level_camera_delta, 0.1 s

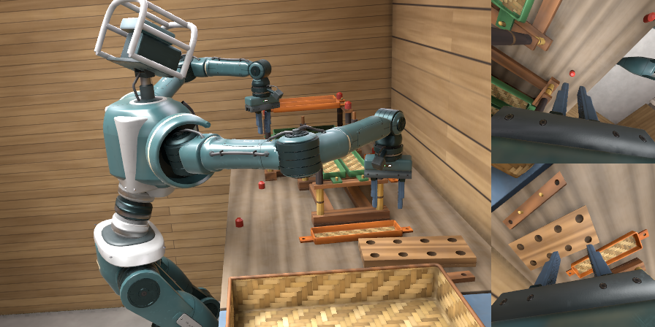R 318 522 1183, 0 100 0, -96 0 29, 50. L 30 449 1712, 0 100 0, -90 0 -43, 18. Base. Camera 1478, -2 31 95, 100 8 0

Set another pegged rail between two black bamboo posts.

R518518470500533500500 L500500500 B500500500
